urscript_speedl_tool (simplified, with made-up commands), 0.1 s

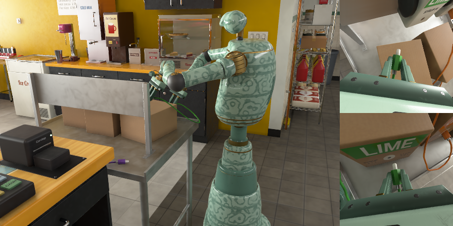R -1 617 1977, -52 82 -23, -71 -27 65, 23. L -131 485 1694, -54 83 -13, -46 -16 88, 23. Base. Camera 750, -1 33 95, 100 2 0

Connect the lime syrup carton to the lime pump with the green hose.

right: speedl(in_tool([-0.093, -0.026, 0.163, 0.09, 0.12, -0.32]), a=5)
right: rq_move(253)
left: speedl(in_tool([0.042, 0.088, 0.045, 0.15, 0.15, -0.66]), a=5)
left: rq_move(255)
set_base([0.000, 0.000, 0.00])
